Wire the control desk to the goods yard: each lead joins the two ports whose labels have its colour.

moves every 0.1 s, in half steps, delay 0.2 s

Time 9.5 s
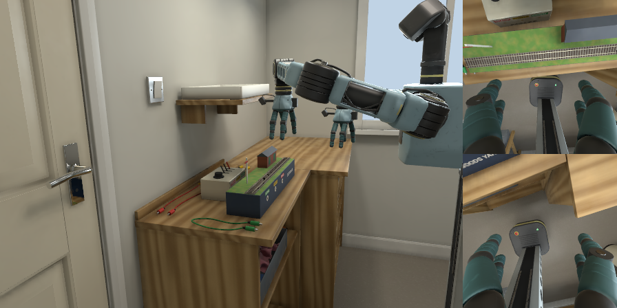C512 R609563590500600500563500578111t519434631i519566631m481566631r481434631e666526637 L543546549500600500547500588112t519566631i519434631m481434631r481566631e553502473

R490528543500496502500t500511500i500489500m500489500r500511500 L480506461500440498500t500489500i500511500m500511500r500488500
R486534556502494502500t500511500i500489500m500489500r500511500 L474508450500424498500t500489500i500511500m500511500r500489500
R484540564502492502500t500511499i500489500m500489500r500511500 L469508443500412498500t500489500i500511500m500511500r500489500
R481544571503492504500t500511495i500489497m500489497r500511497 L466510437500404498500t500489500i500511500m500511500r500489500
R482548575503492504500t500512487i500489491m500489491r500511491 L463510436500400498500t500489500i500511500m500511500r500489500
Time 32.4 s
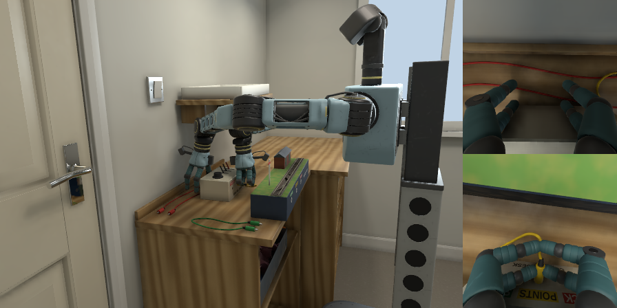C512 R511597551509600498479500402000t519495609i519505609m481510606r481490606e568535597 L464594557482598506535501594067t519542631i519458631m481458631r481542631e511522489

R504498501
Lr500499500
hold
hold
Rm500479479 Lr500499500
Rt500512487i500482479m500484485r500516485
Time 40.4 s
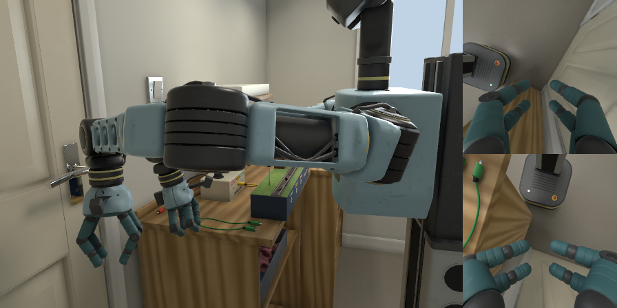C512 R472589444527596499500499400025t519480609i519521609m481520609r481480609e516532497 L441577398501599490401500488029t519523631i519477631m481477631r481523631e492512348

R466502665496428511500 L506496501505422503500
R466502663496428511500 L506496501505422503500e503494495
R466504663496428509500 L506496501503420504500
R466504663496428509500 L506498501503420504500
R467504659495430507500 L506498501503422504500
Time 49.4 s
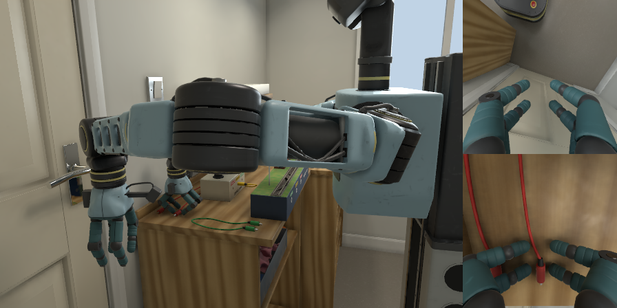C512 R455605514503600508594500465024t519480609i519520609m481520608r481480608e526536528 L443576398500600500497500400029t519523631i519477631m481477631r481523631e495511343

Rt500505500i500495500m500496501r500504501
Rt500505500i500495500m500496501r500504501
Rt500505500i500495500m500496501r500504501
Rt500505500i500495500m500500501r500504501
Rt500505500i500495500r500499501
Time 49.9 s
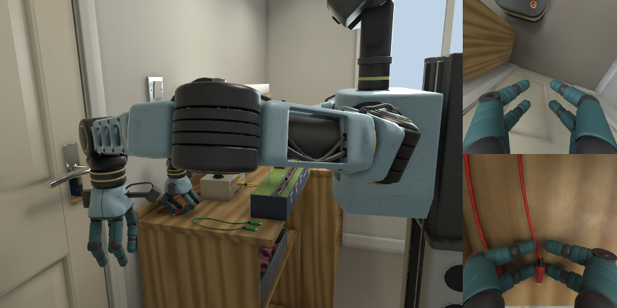C512 R455605514503600508594500465008t519488609i519513609m481514608r481486608e526536528 L443576398500600500497500400029t519523631i519477631m481477631r481523631e495512343

Rt500505500i500495500m500501500
Rt500505500i500495500r500498500
Rt500506500i500495500
Ri500494499
Rt500505498i500493498
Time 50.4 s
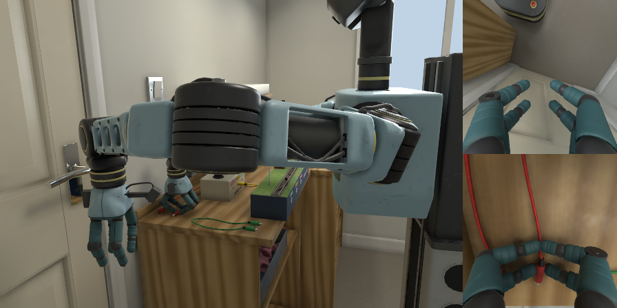C512 R455605514503600508594500465000t519494610i519507610m481513608r481487608e526536528 L443576398500600500497500400029t519523631i519477631m481477631r481523631e495511343

Rt500509492i500487489m500490494r500511494
Rt500515484i500479477m500480484r500520484
Rt500519478i500474466m500476475r500524475
hold
Ri500475468m500478477r500522477
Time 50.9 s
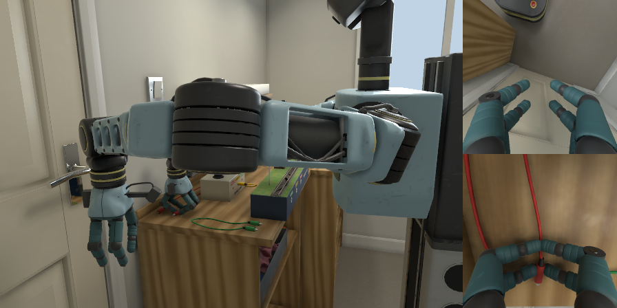C512 R455605514503600509594500465000t519496611i519507611m481511607r481489608e526536528 L443576398500600500497500400029t519523631i519477631m481477631r481523631e495511343

hold
hold
R502488502502498500500
R500472502502494500500
R497452507508480499500
R496440509514462497500
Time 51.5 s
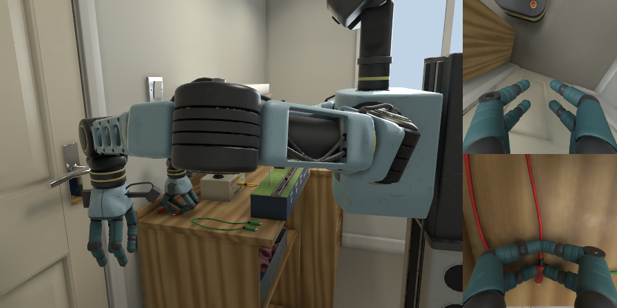C512 R455604514503600509594500466000t519496610i519506611m481511607r481490607e526536528 L443576398500600500497500400029t519523631i519477631m481477631r481523631e495511343

R493436516522440496500
R490440520528422497500
R485448527535410500500
R484458534538402505500
R485466539536400509500
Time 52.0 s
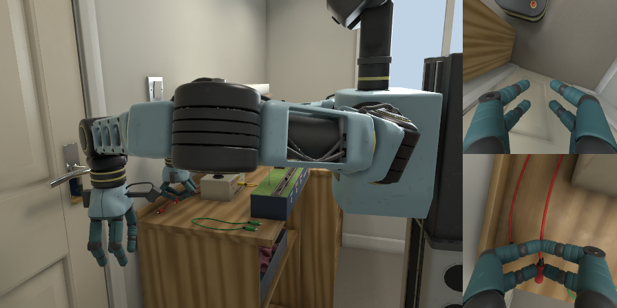C512 R453593517499598522600501500000t519496610i519506611m481511607r481490607e526530528 L443576398500600500497500400029t519523631i519477631m481477631r481523631e495511343

R486470545535400514500
R488476555534400520500
R491482569531400525500
R495486591525406526500
R503490611519418525500
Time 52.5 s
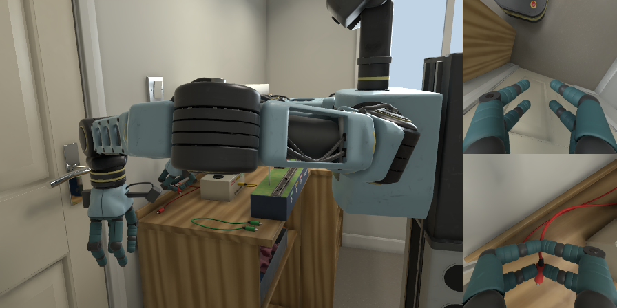C512 R448587526470588536577500564000t519496610i519506611m481510607r481490607e532525537 L443576398500600500497500400029t519523631i519477631m481477631r481523631e495511343

R516494627514438520500
R526496636509458515500e594502556
R536496638504476509500e581500542
R542496637501486506500e569500532
R548498635e564502525
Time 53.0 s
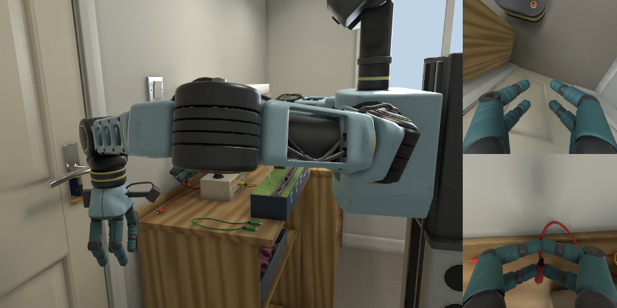C512 R449585549443579524538499592000t519496610i519506611m481510607r481490607e551525552 L443576399500600500497500400029t519523631i519477631m481477631r481523631e495511343

R550498635500498502500e552502519
R551498633
R551498633
R553500630500502498500
R557500630499504496500
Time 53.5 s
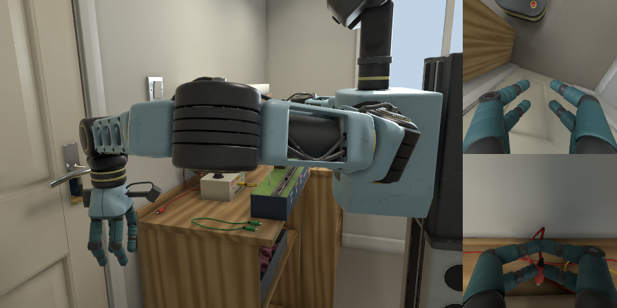C512 R458585576441578522535500594000t519496610i519506611m481510607r481490607e565525558 L443576399500600500497500400029t519523631i519477631m481477631r481523631e495511343

R564502624499510492500
R573504618496518489500
R586512600490534479500
R599516581485552472500
R610522555478570468500
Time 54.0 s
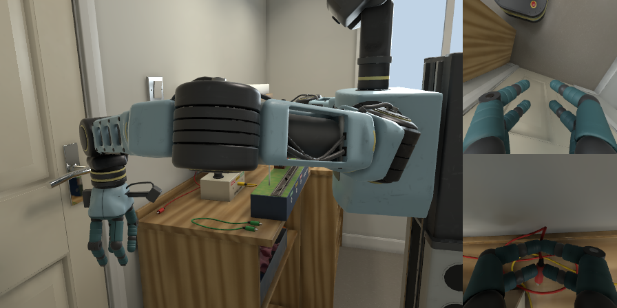C512 R470586602446581524540500591000t519496610i519506611m481510607r481490607e569526559 L443576399500600500497500400029t519523631i519477631m481477631r481523631e495511343

R613524529473584466500
R612522509470596469500
R607520494469602473500
R600516481470604481500
R593512474473606487500e515494503
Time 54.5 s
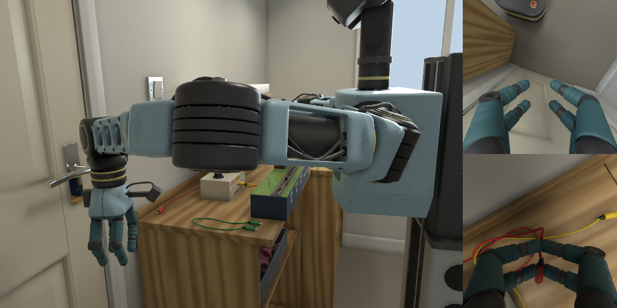C512 R492591611477594527580502560000t519496610i519506611m481510607r481490607e571526559 L443576399500600500497500400029t519523631i519477631m481477631r481523631e495511343

R588510469474604493500e523492504 Le500498502
R581508466477602496500
R569506469481590497500
R556504471486576499500
R537502479490550500500
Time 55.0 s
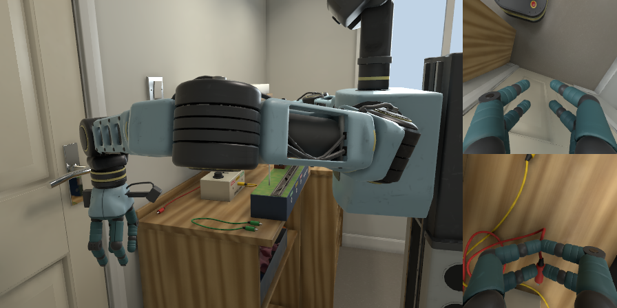C512 R510594606499599516600502493000t519496610i519506611m481510607r481490607e576525560 L443576399500600500497500400029t519523631i519477631m481477631r481523631e495511343

hold
hold
R504498497500504498500
R504498497
hold
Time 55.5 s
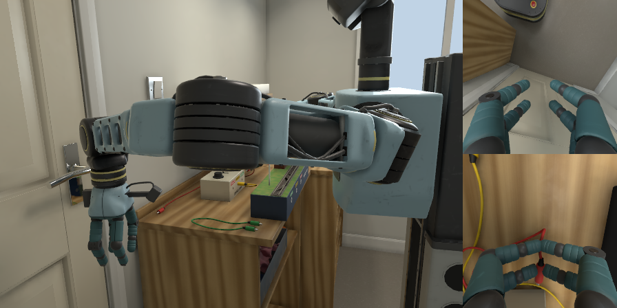C512 R516595603503599510594501466000t519496610i519506611m481510607r481490607e580525560 L443576399500600500497500400029t519523631i519477631m481477631r481523631e495511343

hold
hold
R499498496 B500499499
R497498493 B500498499
R494498491500498500500 B500497498
R492498487 B500496498
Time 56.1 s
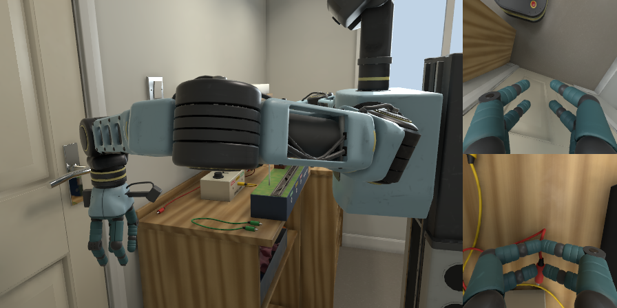C512 R517594603504599510594500465000t519496610i519506611m481510607r481490607e580525560 L443576399500600500497500400029t519523631i519477631m481477631r481523631e495511343

R489498484 B500496497
R488498480500498500500 B500495496
R485498476 B501494496
R483498475500498502500 B501493496
R481500473500496502500 B500492495
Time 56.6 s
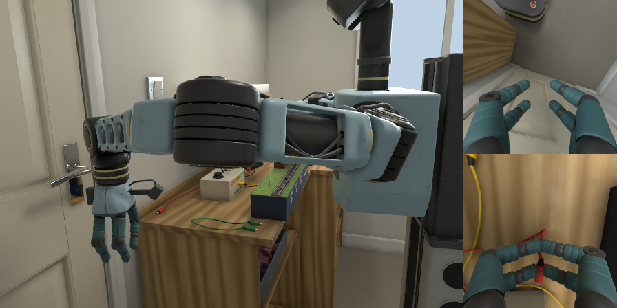C512 R517595604504599510594500465000t519496610i519506611m481510607r481490607e581525562 L443576402500600500496500400029t519523631i519477631m481477631r481523631e494511346

R478500470 B500491494
R477498466498496500500 B500490493
R475498462 B501490493
R470498459500496500500 B501489493
R468498457500496500500 B501488492
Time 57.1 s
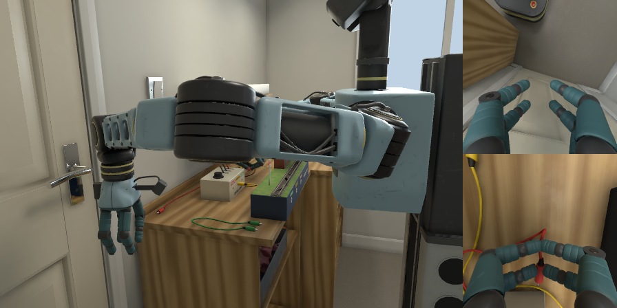C512 R517595604503599511594501465000t519496610i519506611m481510607r481490607e584525567 L443576410500600500494500400029t519523631i519477631m481477631r481523631e494511352

R467498455500494500500 B500488491
R467498453 B500487491
R466496449500494500500 B500486491
R464498448 B501486491
R462500448500494500500 B501486490
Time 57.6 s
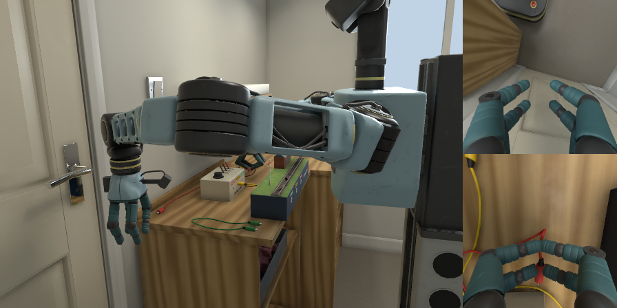C512 R517595604504599510594500465000t519496610i519506611m481510607r481490607e586524573 L444576420500600500491500400029t519523631i519477631m481477631r481523631e493511362

R459498445 B501485490
R459498445498494500500 B500484490
R459498443498494502500 B500484489
R456498441498494502500e462494493 B501484489
R454498439500494500500e458490492 B501484489
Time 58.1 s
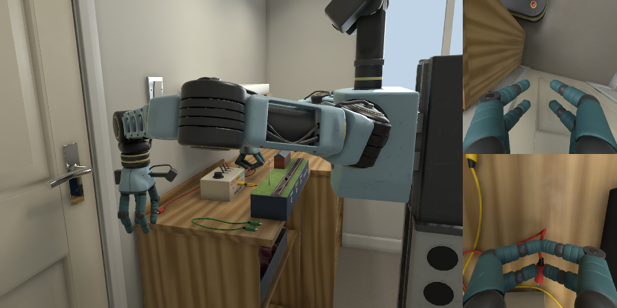C512 R517595604504599510594500465000t519496610i519506611m481510607r481490607e588524580 L446576433500600500487500401029t519523631i519477631m481477631r481523631e492511373

R454498438500494500500 B501483489
R454498438500494500500 B500483488
R456498437500494500500 B500483488
R456498437500494500500 B501483488
R453498436500492500500 B501482489
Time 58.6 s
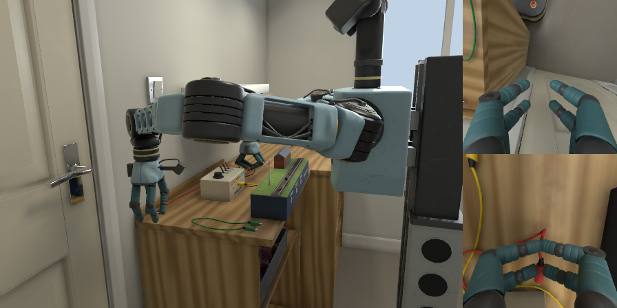C512 R517595604504599510594500465000t519496610i519506611m481510607r481490607e589523588 L448576448500600500483500401029t519523631i519477631m481477631r481523631e492511386

R452500438 B501482489
R454500438500494502500 B501483488
R454498438500494502500 B501483488
R453498436500492502500 B500483488
R453498436498492500500 B500483489
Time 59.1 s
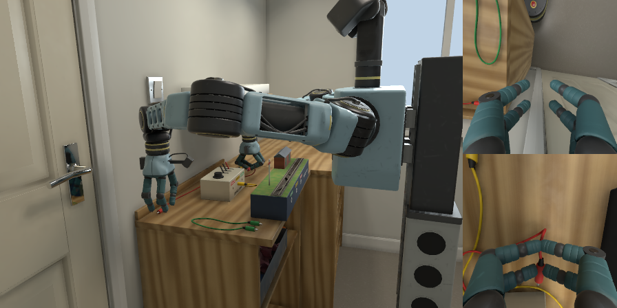C512 R517595605504599510594500465000t519496610i519506611m481510607r481490607e590523595 L451576464500600500479500402029t519523631i519477631m481477631r481523631e492511399

R456498437498494500500 B501483489
R456498439498494500500 B501483489
R456500441500494500500 B500484489
R459498443500494500500 B500485489
R461498442500494502500 B501485490
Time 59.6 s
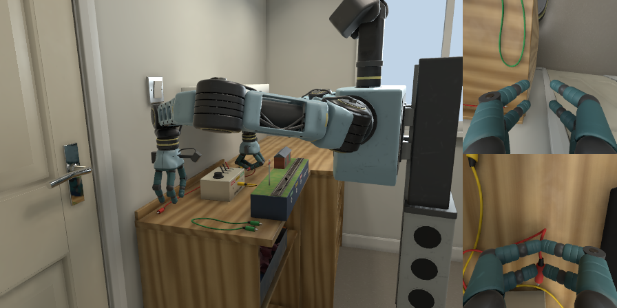C512 R517595604504599510594500465000t519496610i519506611m481510607r481490607e590523601 L455576478500600500475500403029t519523631i519477631m481477631r481523631e493511412

R459498445500494502500 B501485490
R459500447500494500500e450496475 B501485490
R462498448500494500500 B500486490
R464498450 B500487491
R466498451500496502500 B501487492
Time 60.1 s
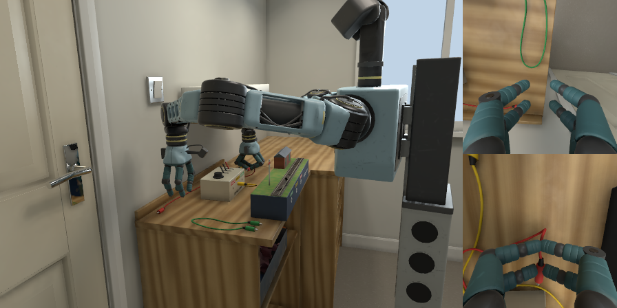C512 R516595604504599510594500465000t519496610i519506611m481510607r481490607e589524605 L459576491500600500471500404029t519523631i519477631m481477631r481523631e495511424

R467498453500496502500 B501488492
R468500457500496500500 B500489492
R472498460500496500500 B500489493
R475498462500496500500 B501490494
R477498464 B501491494
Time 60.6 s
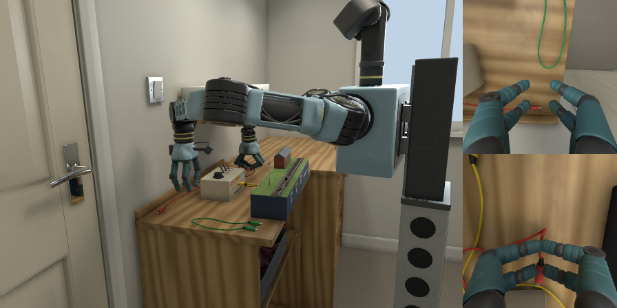C512 R516595603503599510594500465000t519496610i519506611m481510607r481490607e589523607 L462576501500600500468500405029t519523631i519477631m481477631r481523631e496511433

R478500468500496500500 B500492494
R480498469 B500492495
R483498473500496502500 B500493495
R483498477 B500494496
R486500480 B500495496
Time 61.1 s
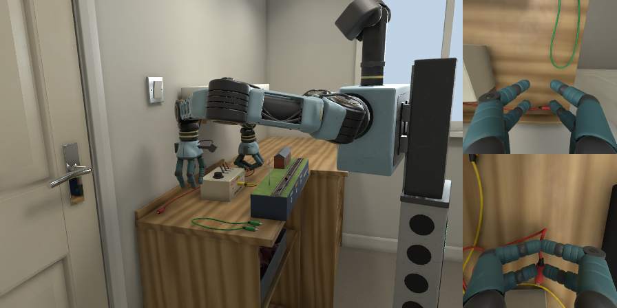C512 R516595603504599510594500466000t519496610i519506610m481510607r481490607e588524608 L465576509500600500466500406029t519523631i519477631m481477631r481523631e497511440

R489498484500498500500 B501496497
R492498487 B501497498
R494498489 B500497499
hold
R501498496
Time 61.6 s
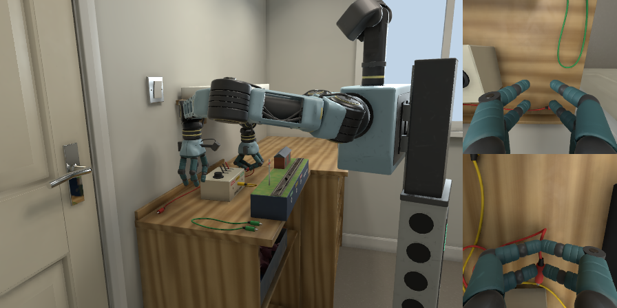C512 R515594603504599511594500466000t519496610i519506610m481510607r481490607e588524608 L467576513500600500464500407029t519523631i519477631m481477631r481523631e498511444

hold
hold
hold
hold
hold
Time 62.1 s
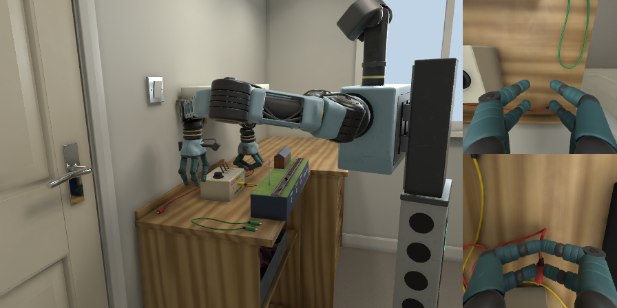C512 R515594602504599511594500466000t519496610i519506610m481510607r481490607e588524608 L467576514500600500464500407029t519523631i519477631m481477631r481523631e498511444

R506498491500518500500 L500498508
R511500482498536500500 L495498519
R515500471498560500500 L492498534500498500500
R520502464500578500500 L490498543500498502500
R521496459502590498500 L487498551500496502500
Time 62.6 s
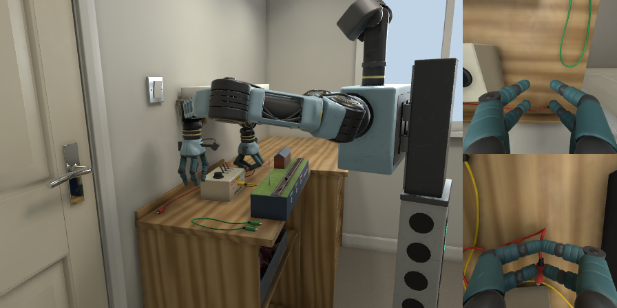C512 R516595600505599510590500455000t519496610i519506610m481510607r481490607e587524608 L467576515500600500464500407029t519523631i519477631m481477631r481523631e498511445

R520492457503598495500 L486500554
R520488456502602498500 L485498552
R524484453500602500500 L485498550501498504500
R530480445498602509500 L487498547501496504500
R532474435496598521500 L487498549
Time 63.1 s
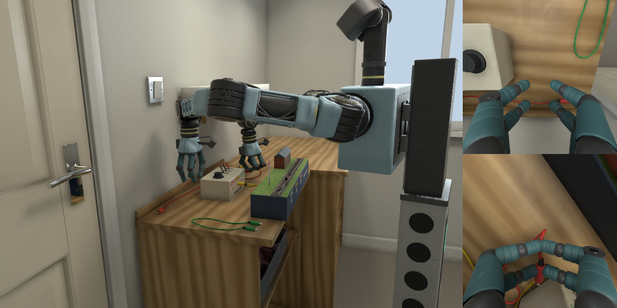C512 R519594592511599506545500411000t519496610i519506610m481510607r481490607e587524607 L463576525500600500466500406029t519523631i519477631m481477631r481523631e497511456

R522464412495578538500 L486498556503496504500
R505454387497556551500 L485500560503496506500
R483452365499532549500e493474493 L485506562503496506500
R464458350501518538500e452476462 L487516561503496506500
R456476343499518516500e415488428 L495530558
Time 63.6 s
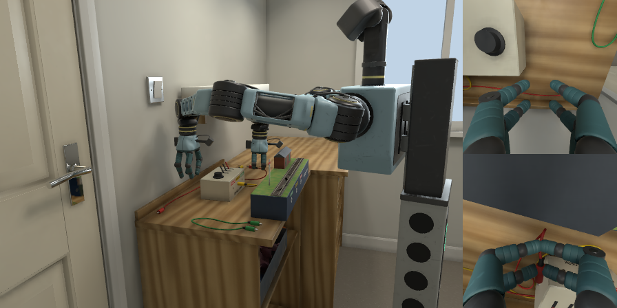C512 R522587576491600502491502400000t519496610i519506610m481510607r481490607e593521612 L460576536498600500469500405029t519523631i519477631m481477631r481523631e497512467

R458494341498524498500e401500405 L500542555500500502500
R469516357493530483500e403514394 L511550549500502498500
R483534379491530473500 L519552545499504496500
R492546414490522469500 L522544539499506496500
R498550445490514469500 L520536531
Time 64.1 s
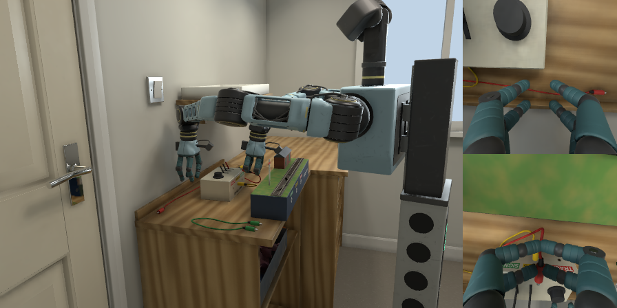C512 R515584549484599504477500403000t519496610i519506610m481510607r481490607e578519599 L459582547497600501470500405029t519523631i519477631m481477631r481523631e500517481

R500544469489506474500 L519526525500504498500
R503536483492502479500 L516520519
R500524492493502487500 L513512514
R500518498 L509506506
R496510503 L507502503
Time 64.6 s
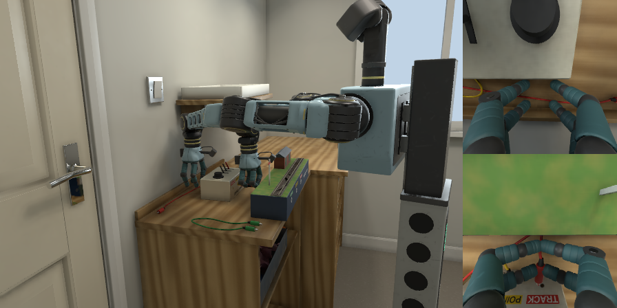C512 R514594536506600498467500406000t519496610i519506610m481510607r481490607e570526586 L462590554500600500467500406029t519523631i519477631m481477631r481523631e503523489

R496506503
R498504500
hold
R502500500
hold
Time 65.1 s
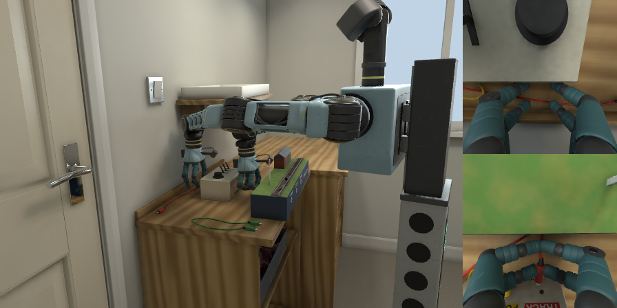C512 R513596536508600497466500406000t519496610i519506610m481510607r481490607e569528584 L463591555500600500467500406029t519523631i519477631m481477631r481523631e504523490

hold
R498498502500492498500 L504498491
R495498505499484496500 L508496486498498500500
R491498506499478494500 L508496486
R489500506499478492500
R487500507499484494500 L509498494
R485500507 L511500496
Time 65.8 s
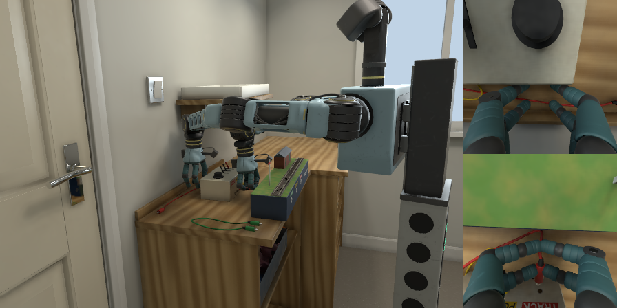C512 R512596537510599497472500404000t519496610i519506610m481510607r481490607e568528582 L463591553500600500467500405029t519523631i519477631m481477631r481523631e503523488

R485498507500496500500 L511500496
R485496507 L511498496
R485496507 L509498496
R487498507 L509498496
R487498505 L512498498
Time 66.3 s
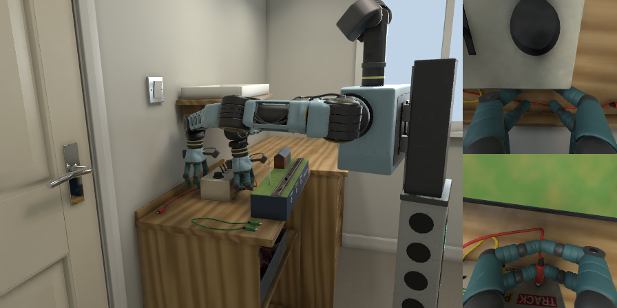C512 R509596538513599497479500402000t519496610i519506610m481510607r481490607e567529579 L464591552500600499468499405029t519523631i519477631m481477631r481523631e502522487

R489498504 L512498498
hold
L512498498
hold
Lt501501500
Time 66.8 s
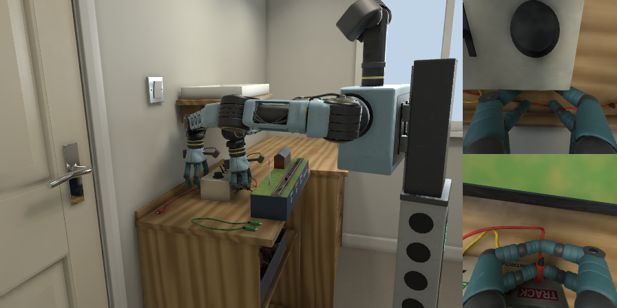C512 R507596539513599497479500402000t519496610i519506610m481510607r481490607e566529577 L465591552500600499468499405030t518523631i519477631m481477631r481523631e502522486

hold
Li500500501
L510498498t501501501
R500498502 L506498499
R504498499 L500500502
L493500503
R506498499 L491500504
Lt500500499i500500499
hold
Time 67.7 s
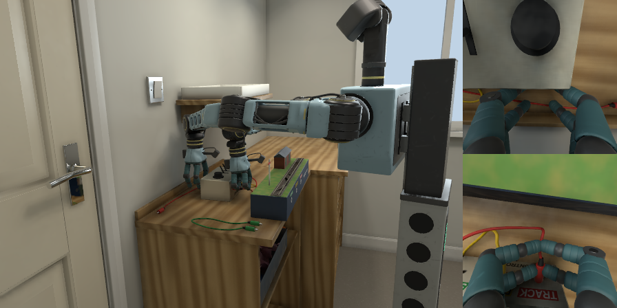C512 R507596539512599498479500402000t519496610i519506610m481510607r481490607e566529577 L464591552500600499468499405031t519524632i519477632m481477631r481523631e502522487

hold
L502496500
R504498499
hold
hold
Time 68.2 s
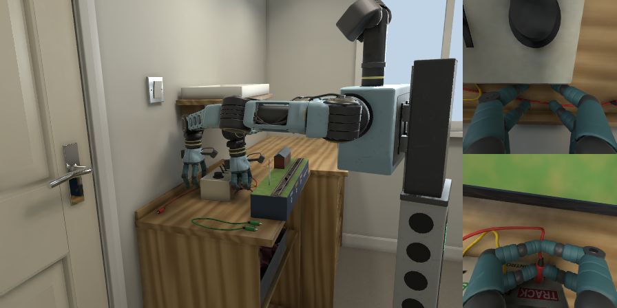C512 R507596539513599497479500402000t519496610i519506610m481510607r481490607e566529577 L463591553500600499468499405030t519523631i519477631m481477631r481523631e503523488

Rt500518480i500475469m500479478
Rt500511486i500481478m500484485r500516484
Rt500496496i500498493m500497497r500503496
Rt500485499i500512498m500508502r500492501
Rt500484500i500515500m500510502r500490501
Rt500489502m500510502r500490502
Rm500505501
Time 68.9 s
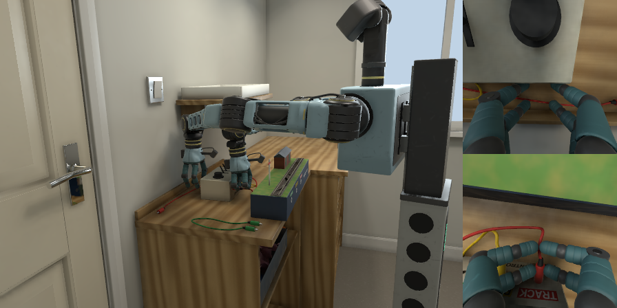C512 R507596539513599497479500402007t519487608i519511607m481514608r481486608e566529577 L463591553500600499468499405030t519523631i519477631m481477631r481523631e503523489

hold
hold
hold
R507472495500494502500r500501500 L501496494
R510452488500486502500i500499500 L497494486500496500500
R511448473499468506500 L494490477500494502500
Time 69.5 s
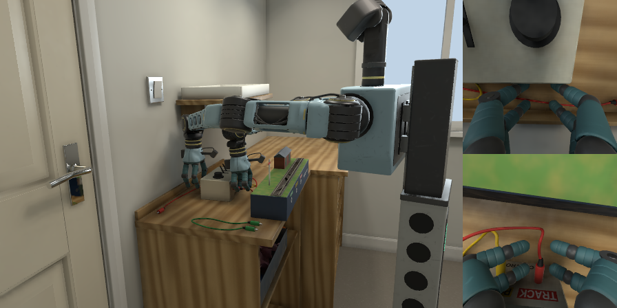C512 R507596539513599498479500402024t519480609i519521609m481521609r481478609e566529577 L463591553500600499468499405030t519523631i519477631m481477631r481523631e503523489

R507460460500446510500r500501500 L490486469500492502500
R501466449500422510500r500501500 L489484465501490504500
R494462446498406511500 L487484462501490504500
R489466451498396511500 L487484462500490502500
R484472458496392509500 L489486463500490502500
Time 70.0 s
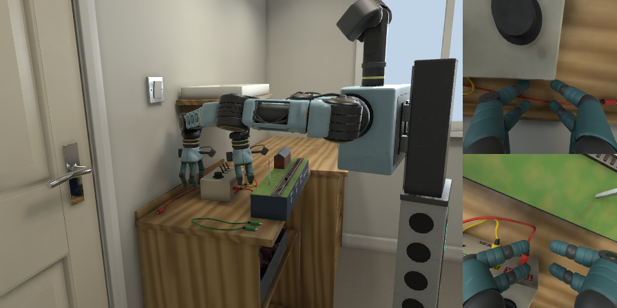C512 R508588532508600501512500401023t519480609i519520609m481521609r481479609e566525577 L460589548498600500472499404030t519523631i519477631m481477631r481523631e501521484

R479480465495392507500 L490488467500490502500
R476486470495396507500 L490490469500490502500
R477486474495408505500 L490492469500490500500
R478486480495424505500 L492494471500492500500
R488488488496450503500 L496496478500494500500
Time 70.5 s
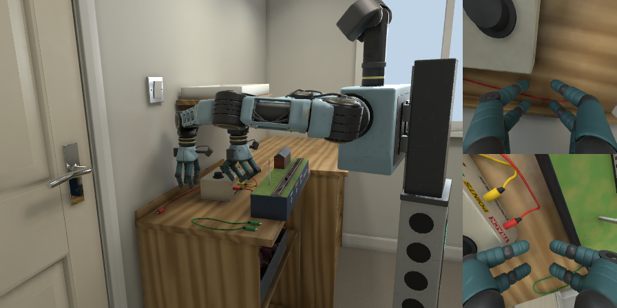C512 R503583524501600501575500434023t519480609i519520609m481521609r481480609e564523570 L458586541497600500479499402030t519523631i519477631m481477631r481523631e498518477

R495494495498472502500
hold
hold
hold
R502498500
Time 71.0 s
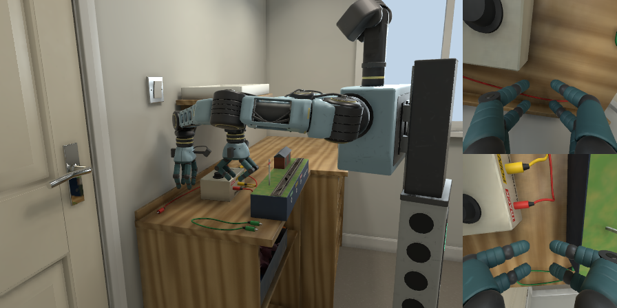C512 R501581522500600500591500458023t519480609i519520609m481521609r481480609e563523567 L456586538497600500482500402030t519523631i519477631m481477631r481523631e497518473

hold
hold
hold
B500503501
B498513505
B496527509
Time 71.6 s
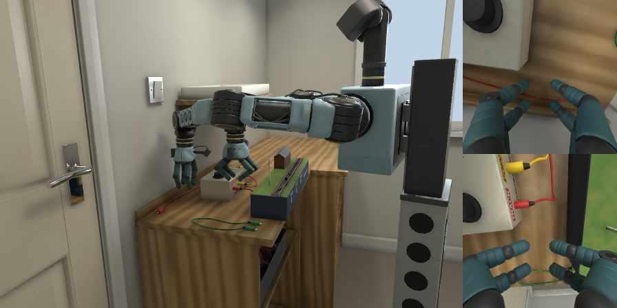C512 R501581522500600500591500458023t519480609i519520609m481521609r481480609e563523567 L456586538497600500482500402030t519523631i519477631m481477631r481523631e497518473

B495540513
B494548516
B493551518
B493549517
B494542515
